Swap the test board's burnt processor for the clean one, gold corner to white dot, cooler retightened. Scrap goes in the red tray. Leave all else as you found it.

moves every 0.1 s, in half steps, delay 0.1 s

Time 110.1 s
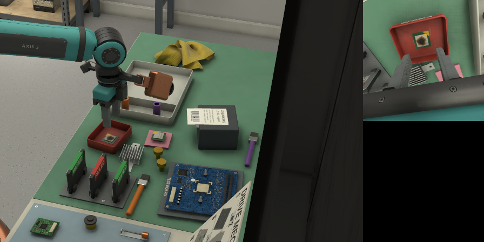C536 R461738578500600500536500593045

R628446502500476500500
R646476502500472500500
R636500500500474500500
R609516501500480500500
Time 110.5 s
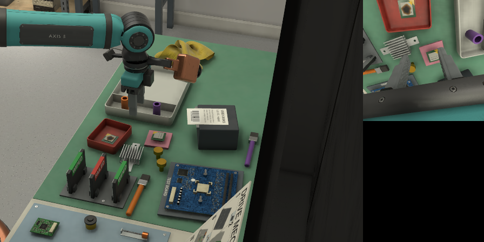C536 R479732578500600500525500597050

R572528500500486500500
R538534500
R515540499
R504542498
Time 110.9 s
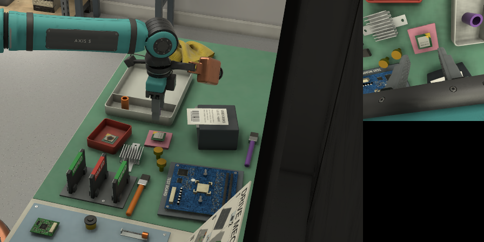C536 R491737579499600500517501598050

R499544498
R499544498
R497542499
R497540499
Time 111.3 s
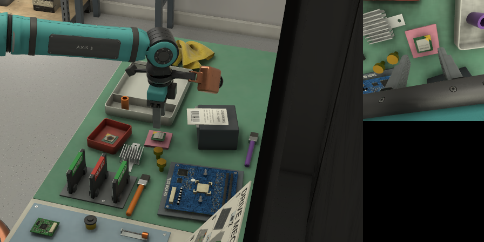C536 R491745578500600500517501598050

R497532499
R497520499
hold
hold
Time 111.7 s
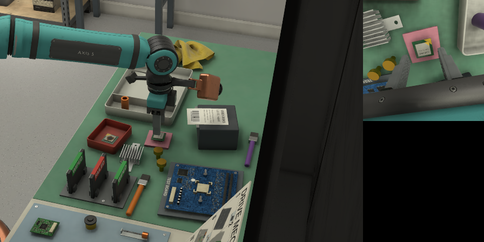C536 R491749578500600500517501598050

hold
hold
R499514498
R499532498
R499544498
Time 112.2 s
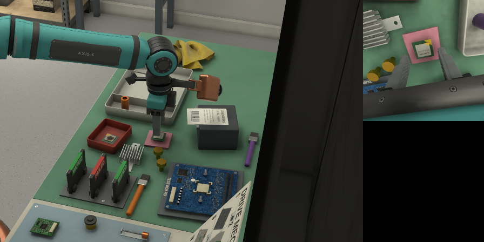C536 R491751578500600500517501598050

R499542498
R496528497
R497514499
R497504499
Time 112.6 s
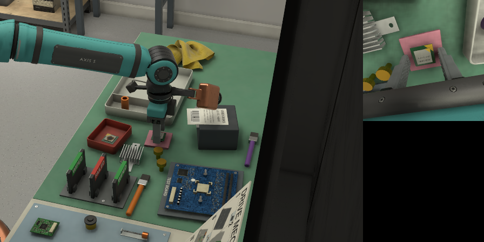C536 R491757578500600500517501598050

R497500499502500499496
hold
R497496499500500500496
R497496499500500500500
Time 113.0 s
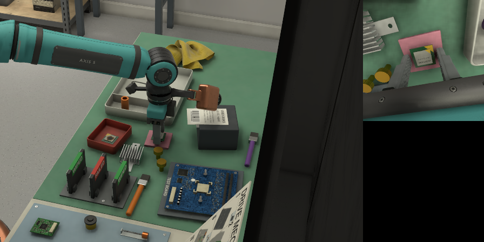C536 R491757578500600500517500598042

R497496499500500500496
hold
R497498499500500500496
hold
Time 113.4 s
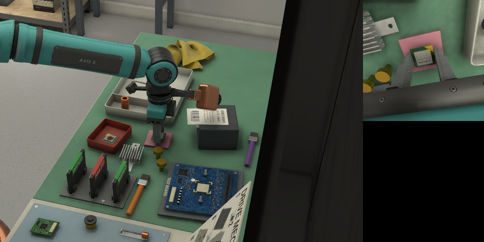C536 R491757578500600500517500598037

R499498498500500500496
hold
R499498498500500500505
hold
R497498499
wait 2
R497476499
R497454499
R497430499
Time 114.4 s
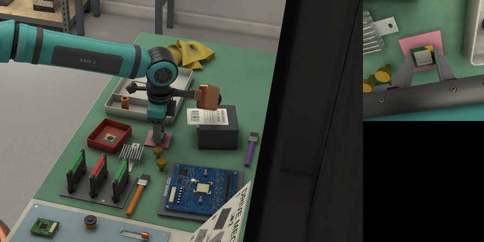C536 R491756578499600500517500598037

R499414498
R499410494
R507410483
R523426454
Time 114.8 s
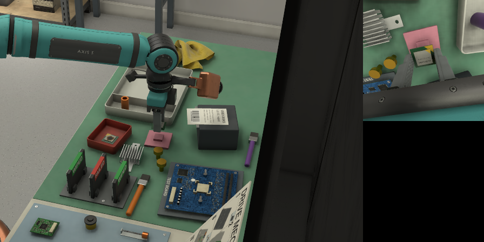C536 R491744578500600500517500598037

R543444418
R559466389
R568480373500498500500
R570488368
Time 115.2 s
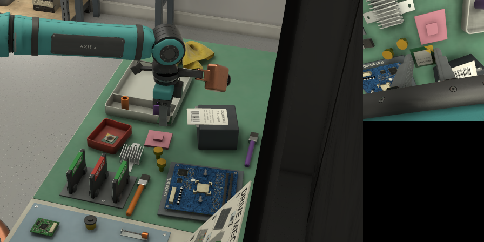C536 R498735566499600500517500598037

R572496367
R571502365
R572512367
R567530371
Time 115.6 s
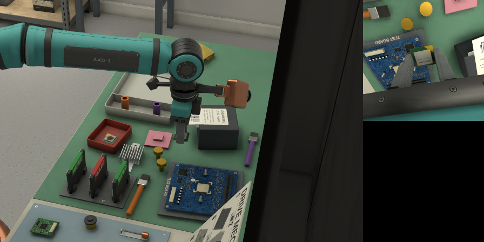C536 R508735549499600500516500599037

R563550380499498498500
R548572404
R534584432
R518580461
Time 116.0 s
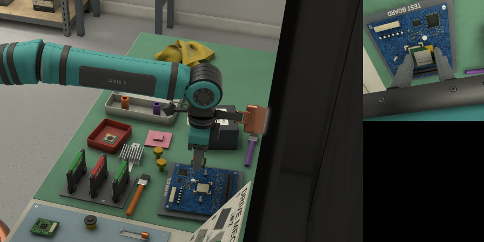C536 R519743528500600500516500599037

R506564481
R501540493
R499520498
hold
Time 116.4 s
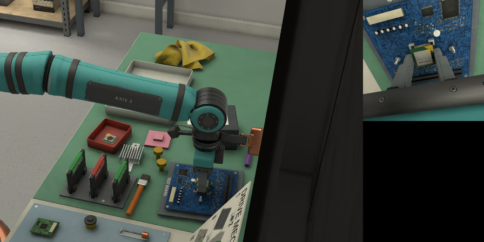C536 R521753525500600500516500599037

hold
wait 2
R498498501
R498500501
hold
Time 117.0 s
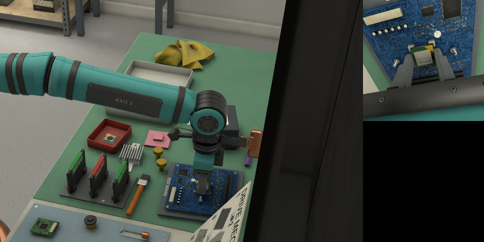C536 R521754525500600500516500599037

R497502499
R497502499
R497502499
R497502499
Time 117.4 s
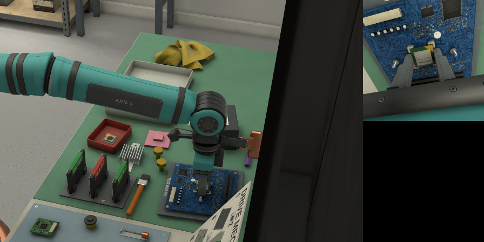C536 R521755525500600500516500599037

R497502499
R497504499
hold
R499504498
hold
R499502498
hold
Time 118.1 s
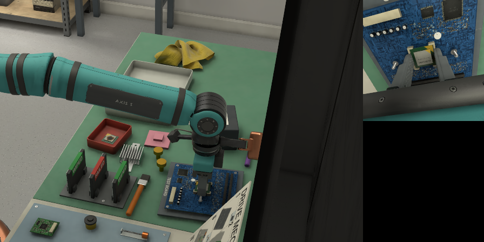C536 R521756525500600500516500599037

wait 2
R497498499500500500510
hold
R497496499
hold
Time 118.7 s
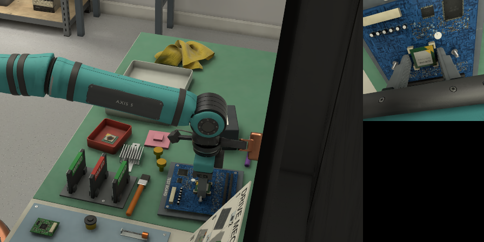C536 R521756525500600500516500599047

R497486499
R497470499
R496446500
R493424504
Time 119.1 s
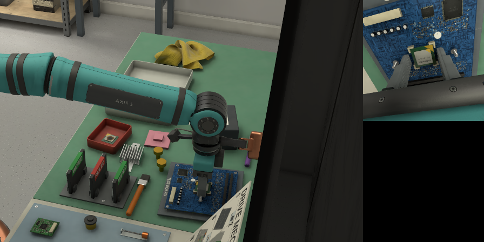C536 R521755525500600500516500599047

R474412516
R450410534
R422420553500500500520
R400438567
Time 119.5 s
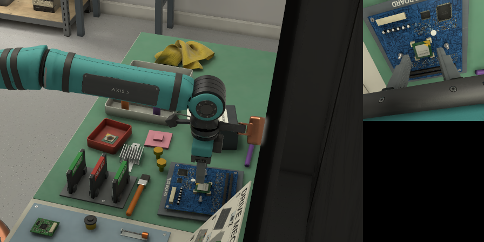C536 R517741528500600500516500599047

R391460576
R384476580
R382486581
R380492582
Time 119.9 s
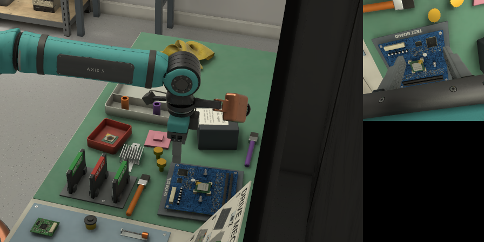C536 R500735540500600499516501599067

R380500582
R382508581
R394530573
R415560557
